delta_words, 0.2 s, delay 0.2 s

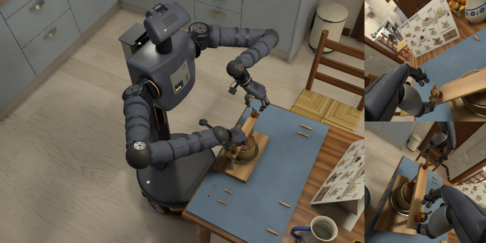R 117 1300 850, 1 100 0, 72 0 70, 43, tips 15 18 125, 24 75 125, 6 75 125, -10 40 66, -21 39 59. L 232 1277 1037, 0 100 0, -93 0 36, 42, tips 15 -19 124, 24 -75 126, 6 -76 126, -10 -40 66, -21 -40 59. Base. Camera 2295, -6 79 60, 100 8 0

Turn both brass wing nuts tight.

R down 2 near 5 ccw 22 tipleft 1 close 30t500517500i500485500m500483500r500500500l500500500 L right 1 down 23 ccw 7 close 30t500484500i500514500m501518500r500500500l500500500 B500500500
